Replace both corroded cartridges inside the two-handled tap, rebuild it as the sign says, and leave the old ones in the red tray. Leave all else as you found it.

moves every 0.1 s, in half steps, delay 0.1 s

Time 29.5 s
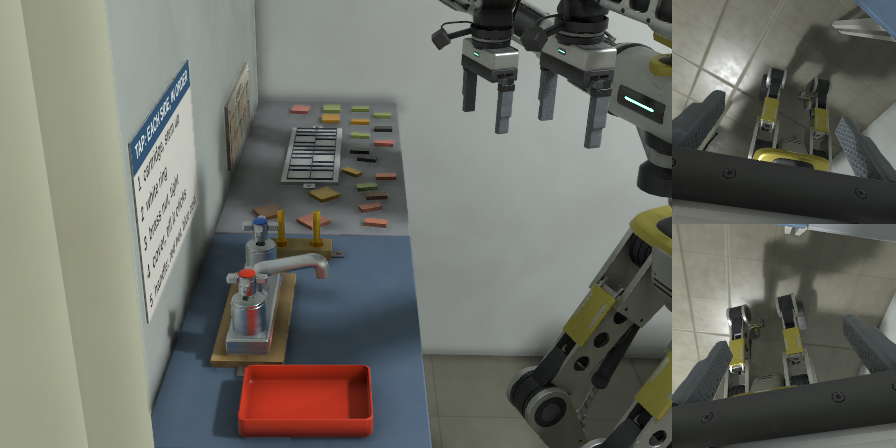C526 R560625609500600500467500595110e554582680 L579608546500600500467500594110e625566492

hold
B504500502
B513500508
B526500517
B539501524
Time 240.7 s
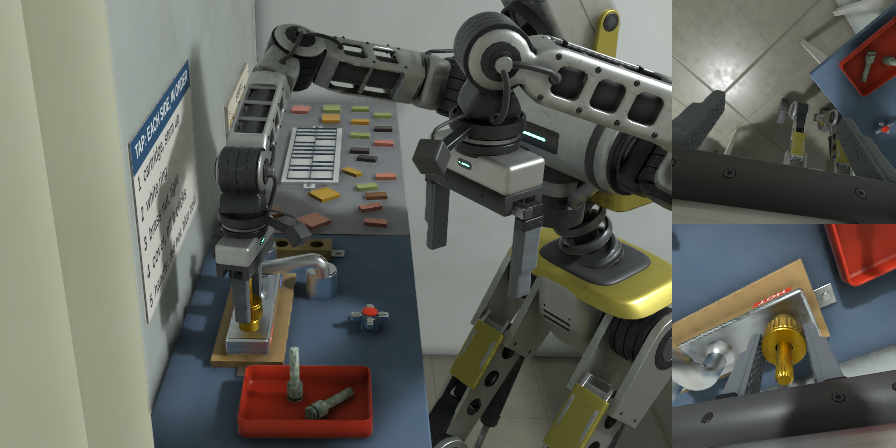C526 R467668522500600500467500406039e480593590 L534608445500600500443500582110e601578455

R500506500500608500500
R498506501500610500500
R498506501500602500500
R500506500500564500500
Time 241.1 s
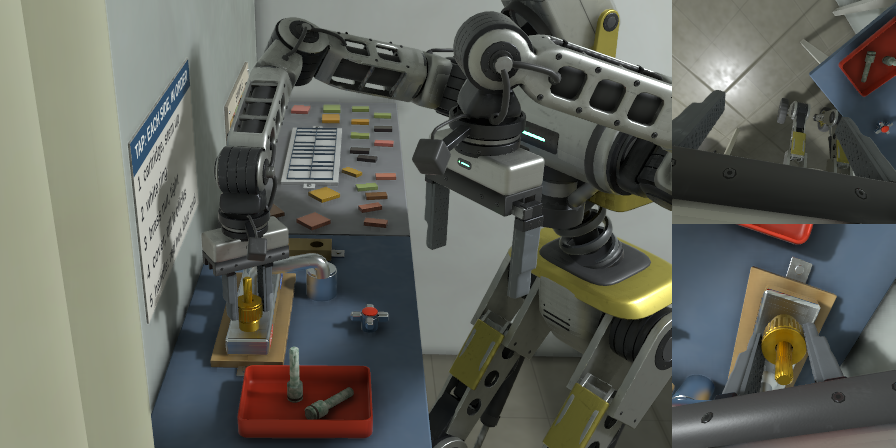C526 R467668522500600500408500460039e481590589 L534607445500600500443500582110e601578455

hold
hold
hold
R498506501500502500511
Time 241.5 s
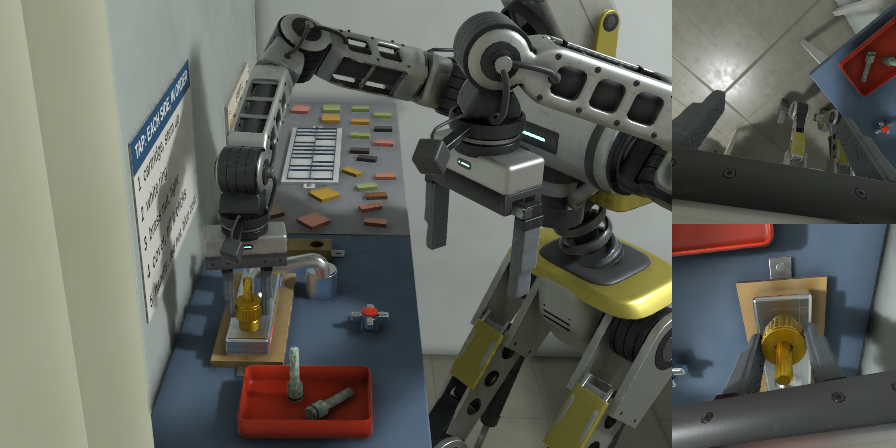C526 R467668522500600500401500486039e482589588 L534608445500600500443500582110e601578455

hold
R500502500500500500500
hold
hold
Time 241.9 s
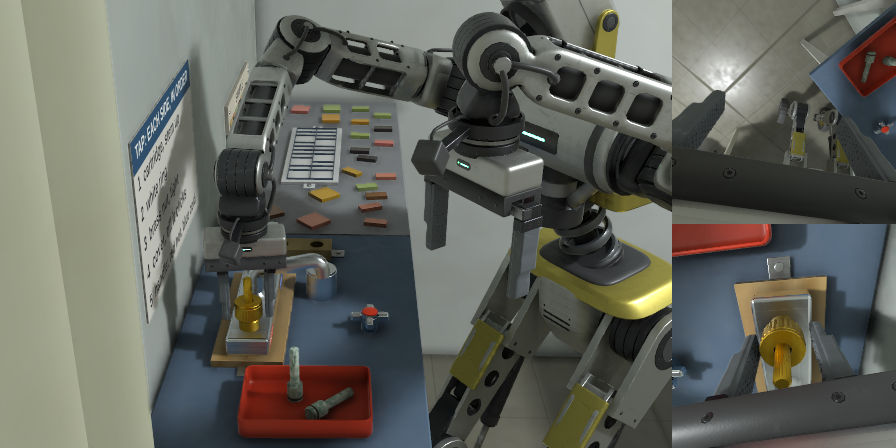C526 R467669522500600500401500487050e482589588 L534608445500600500443500582110e601578455

hold
R499500498500454500500
R500500500500408500500
R500500500500392500500e495510503
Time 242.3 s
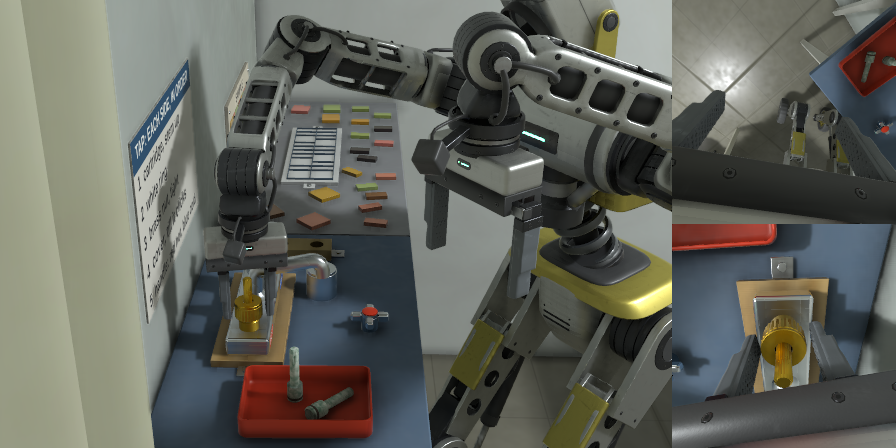C526 R467668522500600500404500473050e482590589 L534608445500600500443500582110e601578455

R500500500500390500500
R500500500500390500500
R500500500500390500500
R500500500501390502500
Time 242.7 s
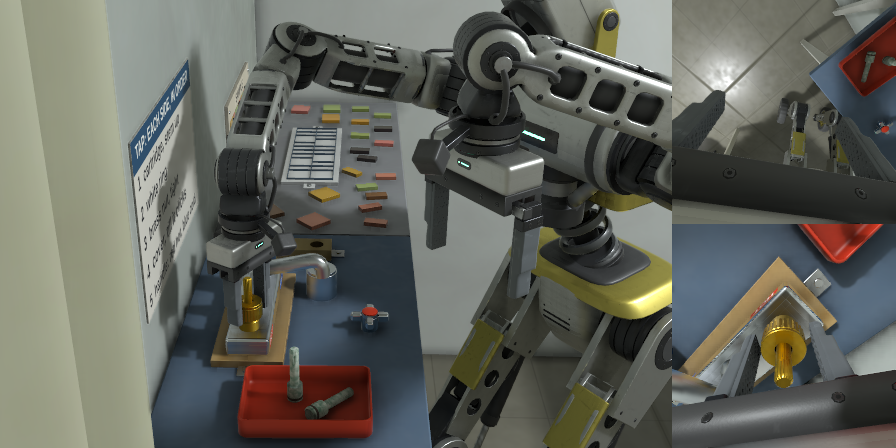C526 R467668522500600500454500411050e480593590 L534608445500600500443500582110e601578455

R500500500500390500500
R500500500500392500500
R500500500500392500500
R500500500500390500500e498506501
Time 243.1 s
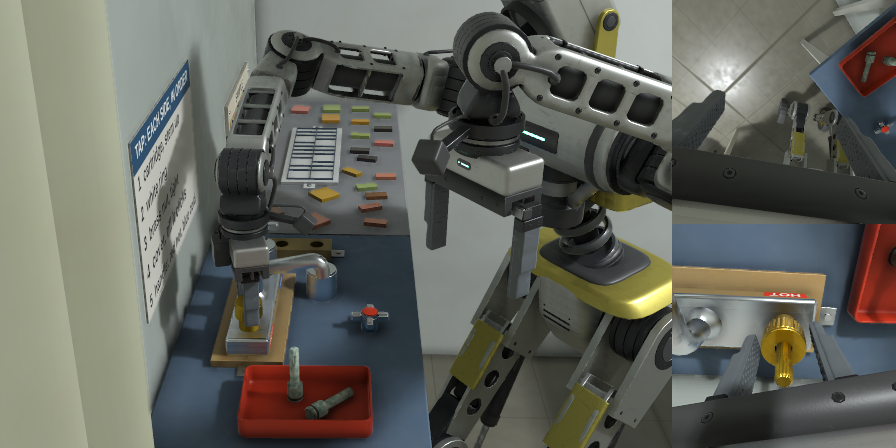C526 R467668522500600500535500406050e479596591 L534608445500600500443500582110e601578455

R498500501500390500500
R500500500500390500500
R500500500500390500500
R500500500500390500500
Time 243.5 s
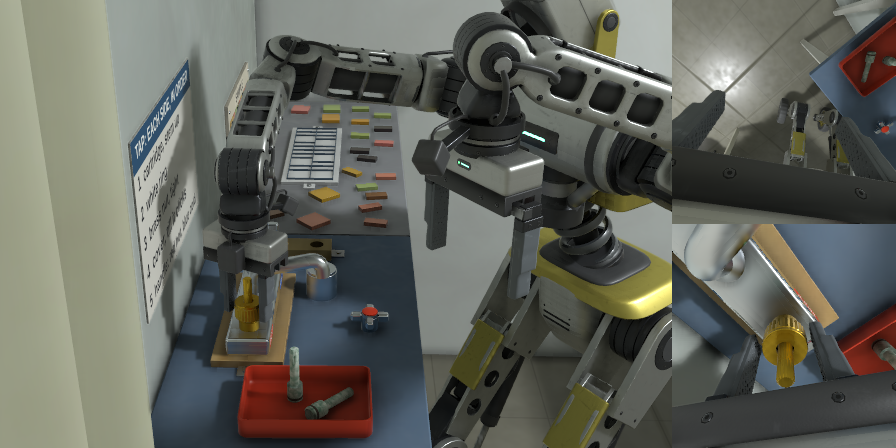C526 R467668522500600500593500463050e479598592 L534608445500600500443500582110e601578455

R500500500500390500500
R500500500500392500500
R500500500500392500500
R500500500500390500500e499502498
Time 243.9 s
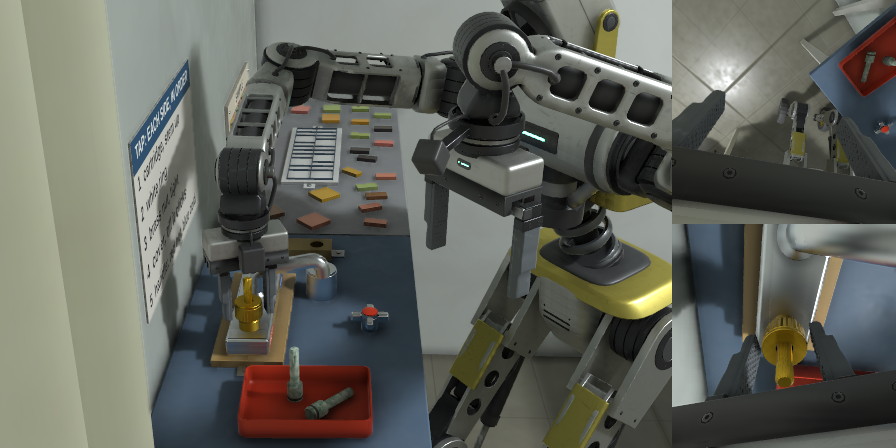C526 R467668522500600500590500544050e478601592 L534608445500600500443500582110e601578455

R500498500500390500500
R500498500500390500500
R500500500500390500500
R500500500500390500500
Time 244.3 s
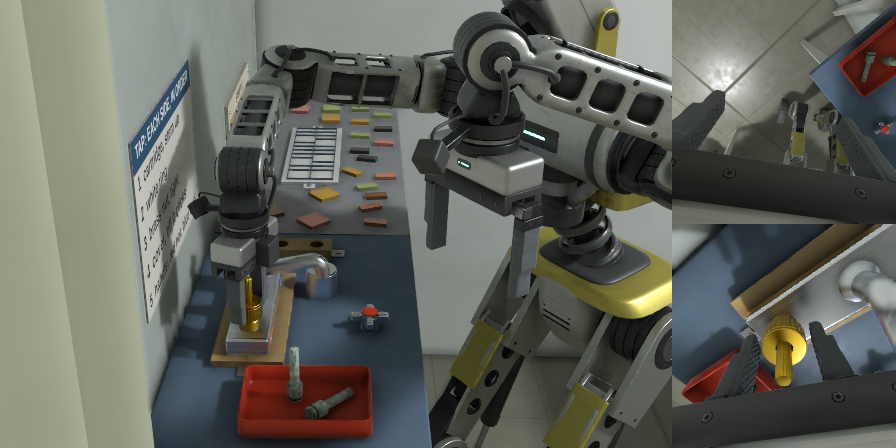C526 R467668522500600500528500596050e478602593 L534608445500600500443500582110e601578455

R500500500501390502500
R500500500501390502500
R502500499502390499500
R500500500502392499500e501502497
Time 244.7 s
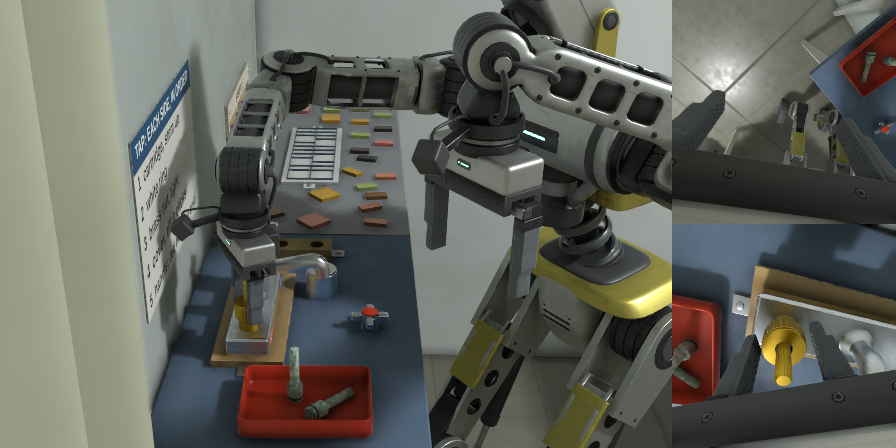C526 R467668522500600500448500585050e477604593 L534608445500600500443500582110e601578455

R500500500500398500500
R500500500500436500500
R500500500500478500500
hold
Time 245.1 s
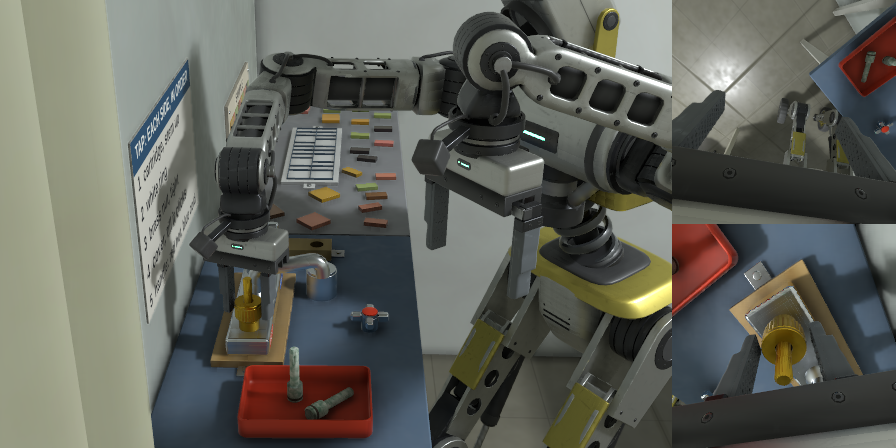C526 R467668522500600500406500533050e477605593 L534608445500600500443500582110e601578455

R500500500500500500460
R500500500500500500460
R500500500500502500462
hold
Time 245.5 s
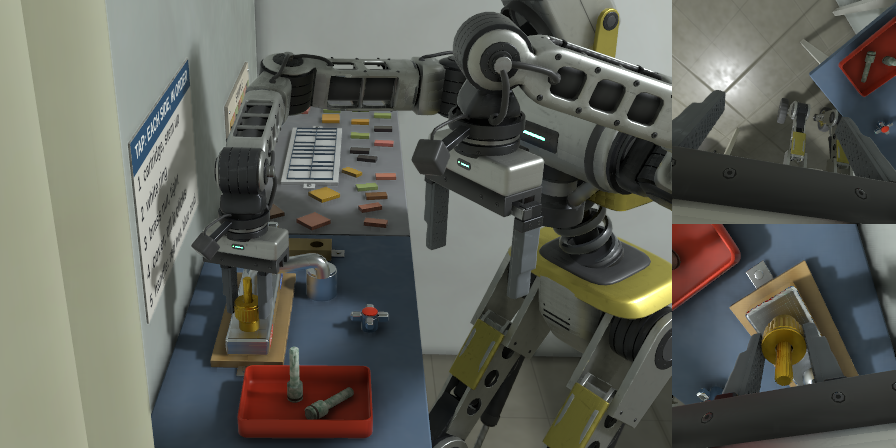C526 R467668522500600500405500531039e477605593 L534608445500600500443500582110e601578455

R500500500500508500500
R500500500500546500500
R500500500500586500500
R500500500500606500500
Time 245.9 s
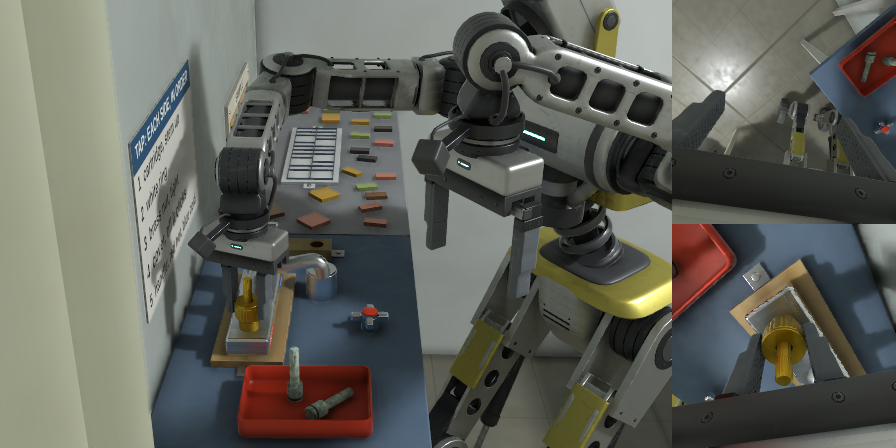C526 R467668522500600500411500546039e477604593 L534608445500600500443500582110e601578455

R500500500500610500500e502490499
R500500500500610500500
R500500500500610500500
R500500500500610500500
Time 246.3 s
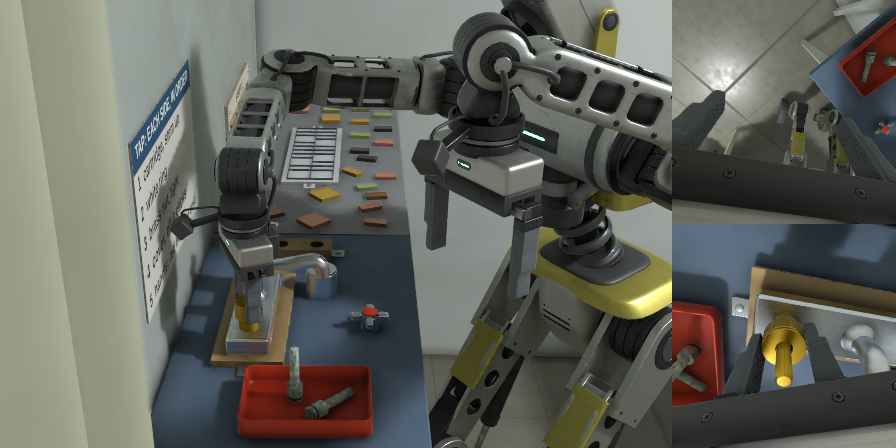C526 R467668522500600500472500596039e478603593 L534608445500600500443500582110e601578455

R500500500500610500500e502490499
R500500500500608500500
R500500500500608500500
R500500500500610500500
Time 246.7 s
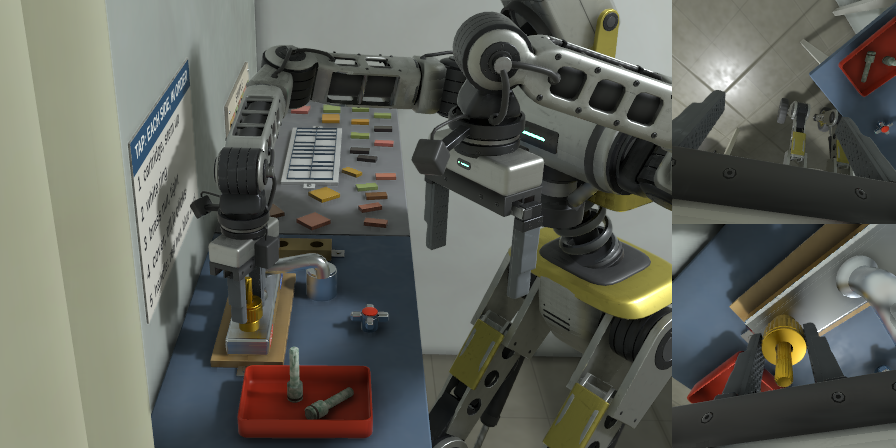C526 R467668522501600500552500585039e478601592 L534608445500600500443500582110e601578455

R499500498500610500500
R499500498501610502500e504486495
R499500498501610502500
R499500498500610500500
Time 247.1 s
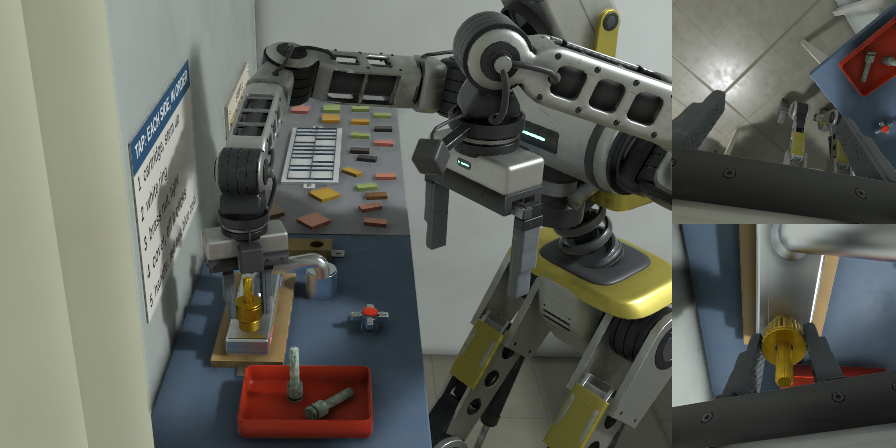C526 R467668522500600500598500519039e478600592 L534607445500600500443500582110e601578455

R499500498501610502500
R499500498501610502500
R499500498501610502500e506482494
R499500498501610502500
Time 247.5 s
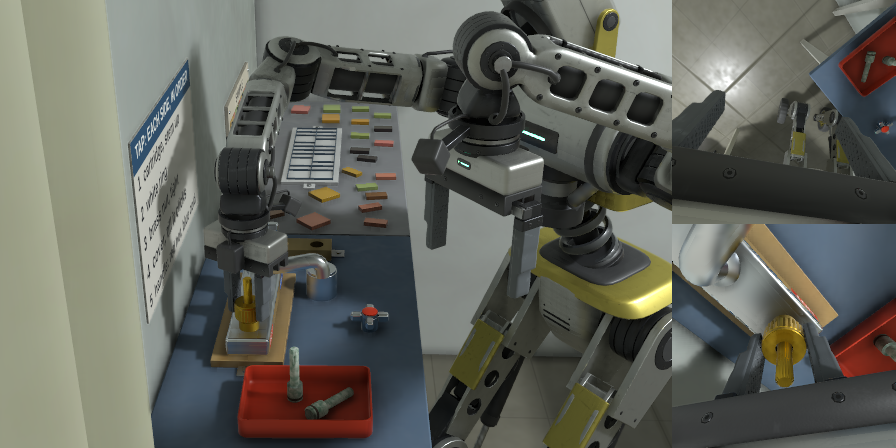C526 R467668522500600500580500440039e479598592 L534608445500600500443500582110e601578455

R499500498501610502500
R497500499501610502500
R497500499501610502500
R498500501501610502500
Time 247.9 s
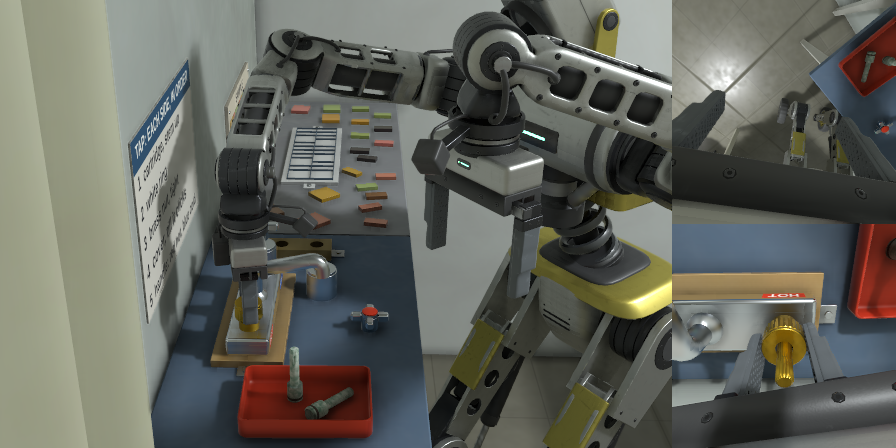C526 R467668522500600500509500400039e480595591 L534608445500600500443500582110e601578455

R498500501500608500500
R498500501500608500500e507482489
R498500501501610502500
R498500501500610500500
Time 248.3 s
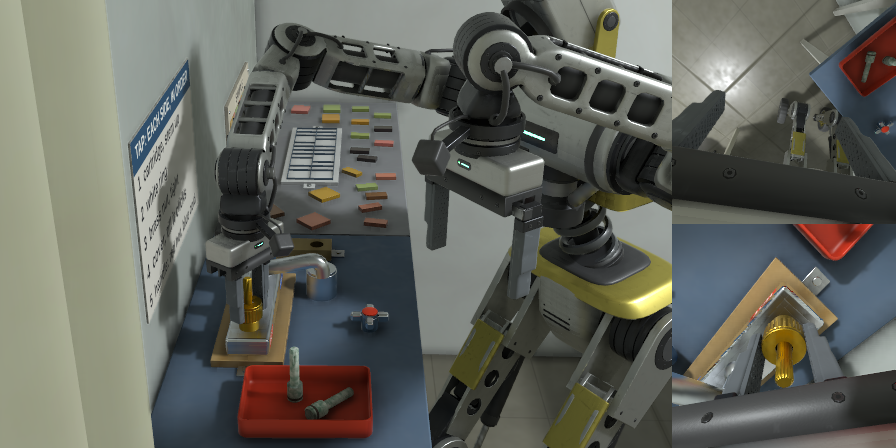C526 R467668522500600500433500426039e481592590 L534608445500600500443500582110e601578455

R498500501500602500500
R498500501500564500500
hold
R498500501500504500500
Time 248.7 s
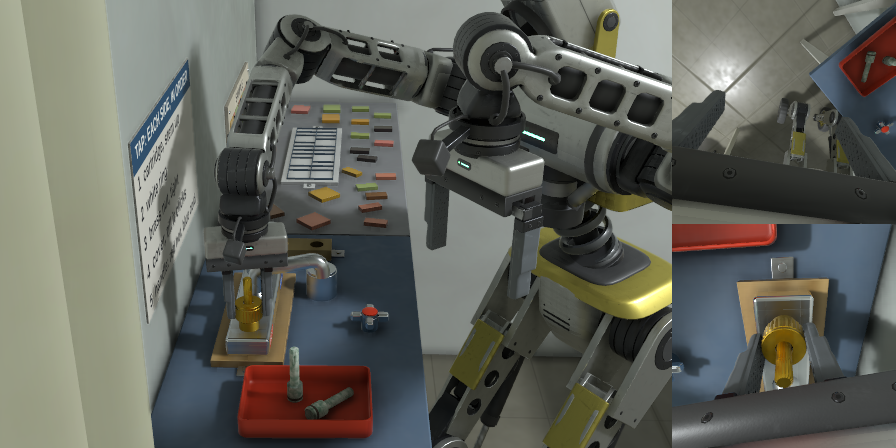C526 R467668522500600500401500485039e482589588 L534608445500600500443500582110e601578455

hold
hold
R498500501500498500510
hold
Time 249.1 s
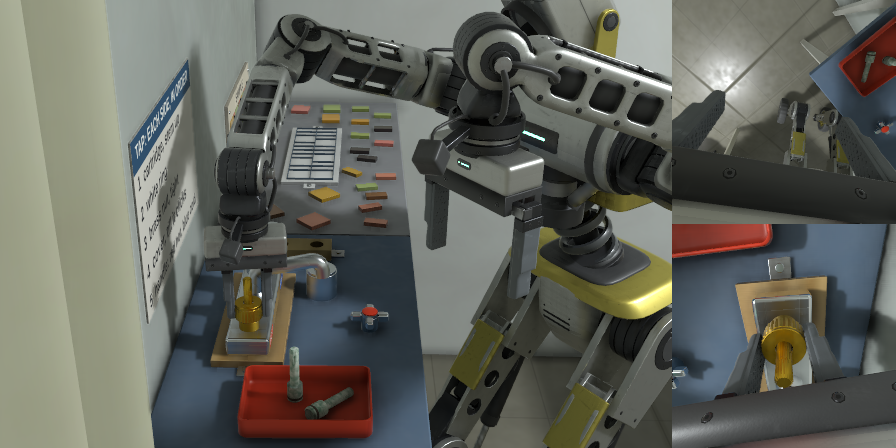C526 R467668522500600500401500488039e482589588 L534608445500600500443500582110e601578455

hold
hold
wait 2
R502500499500454500500
R502500499500408500500
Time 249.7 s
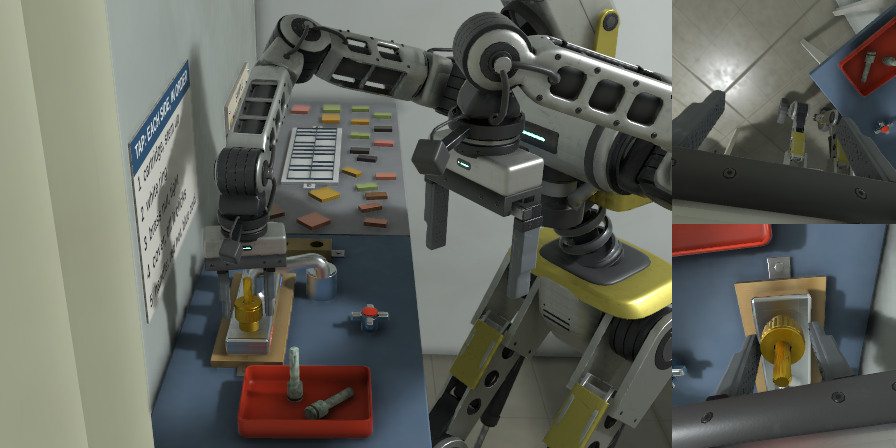C526 R467668522500600500401500487049e482589588 L534608445500600500443500582110e601578455

R500500500500392500500
R500500500501390502500
R500500500501390502500
R500500500502390499500
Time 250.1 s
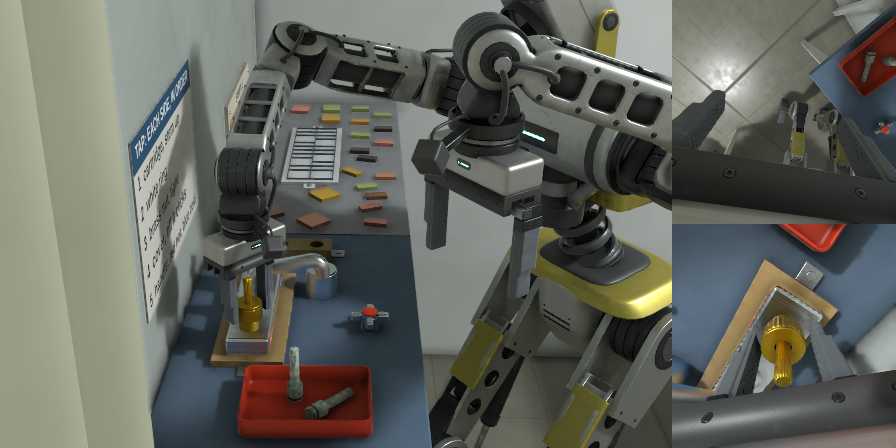C526 R467668522500600500437500422049e480592590 L534608445500600500443500582110e601578455

R500500500502390499500
R500502500500390500500e498506504
R500500500500392500500
R500500500500392500500
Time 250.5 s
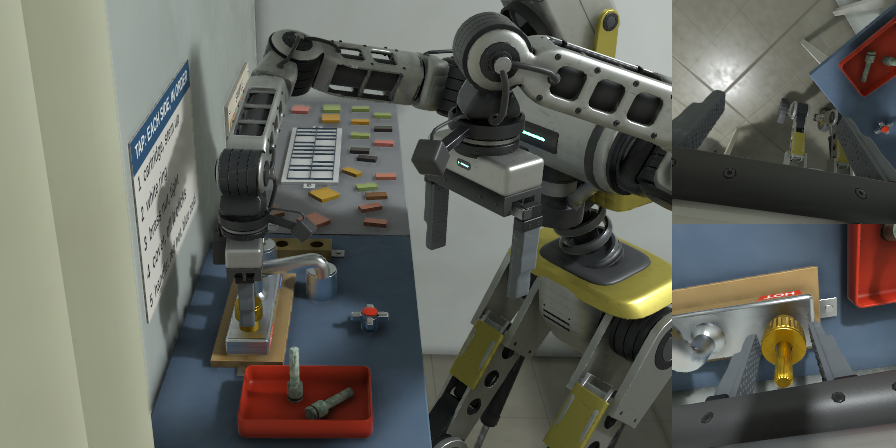C526 R467668522500600500515500401049e480595591 L534608445500600500443500582110e601578455

R500500500500390500500
R500500500500390500500
R500500500500390500500
R500500500502390499500
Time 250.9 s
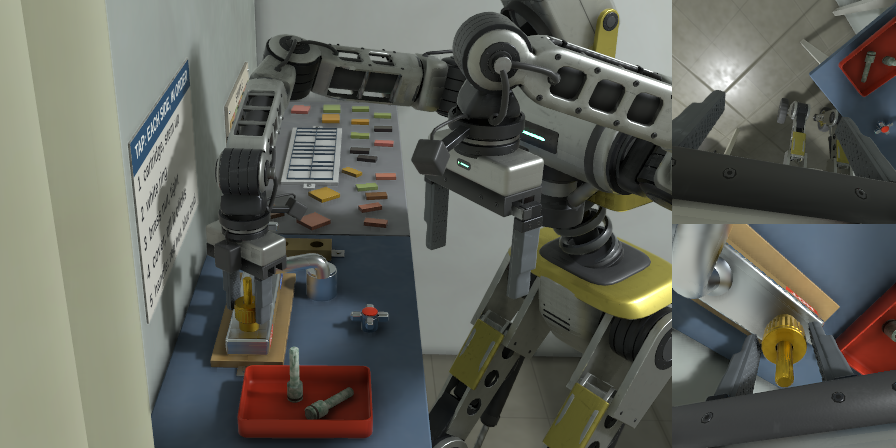C526 R467668522500600500583500444049e479598592 L534608445500600500443500582110e601578455

R500500500502390499500
R500500500500390500500
R500500500500390500500e499504503
R500500500500392500500
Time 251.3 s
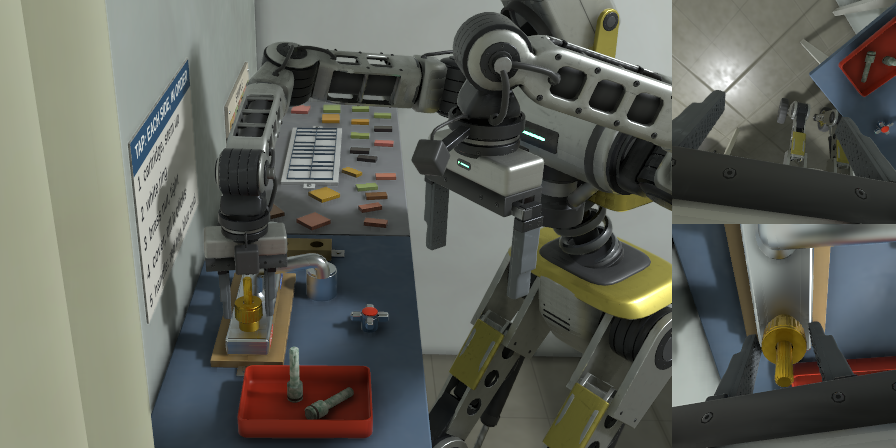C526 R467668522500600500597500524049e478600592 L534608445500600500443500582110e601578455

R500500500500392500500
R500500500502390499500
R500500500502390499500
R500500500500390500500
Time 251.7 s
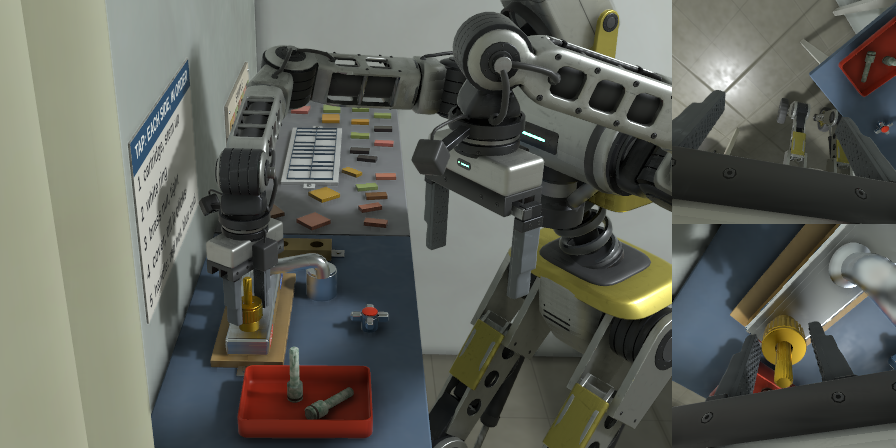C526 R467668522500600500547500588049e478602592 L534608445500600500443500582110e601578455

R500500500500390500500e499502503
R500500500500390500500
R500500500500390500500
R500500500502390499500
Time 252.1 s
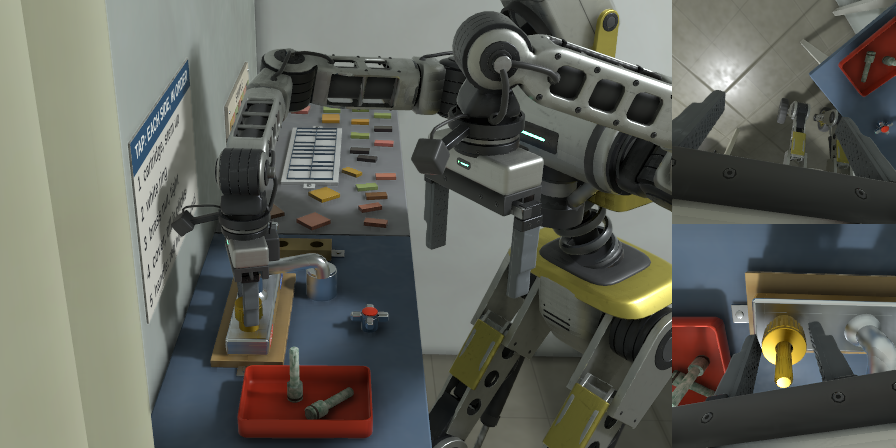C526 R467668522500600500467500594049e478603593 L534607445500600500443500582110e601578455

R500500500502390499500
R500500500500398500500
R500500500500438500500
R500500500500478500500
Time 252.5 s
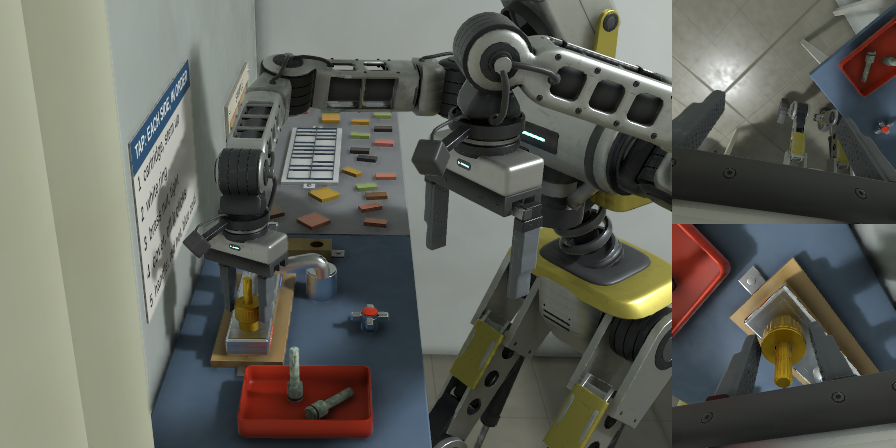C526 R467668522500600500409500541049e477605593 L534608445500600500443500582110e601578455

hold
R500500500500500500460
R500500500500502500460
R500500500500502500462
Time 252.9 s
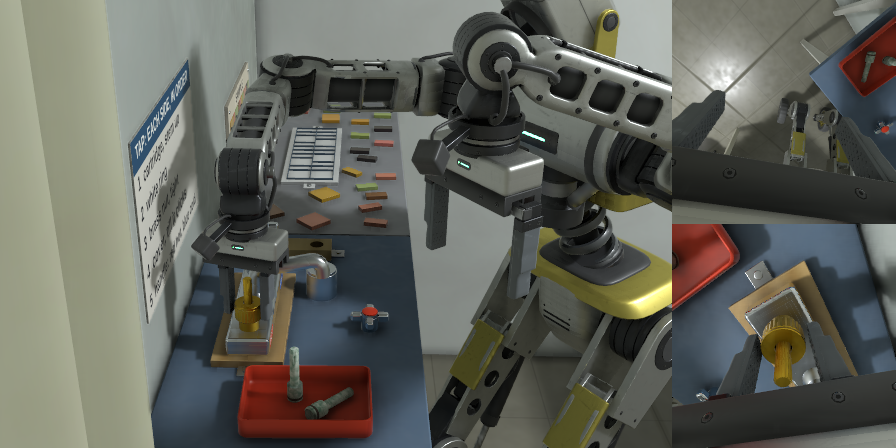C526 R467668522500600500405500531038e477605593 L534608445500600500443500582110e601578455

hold
R500500500500508500500
R500502500500546500500e502488499
R500502500500586500500
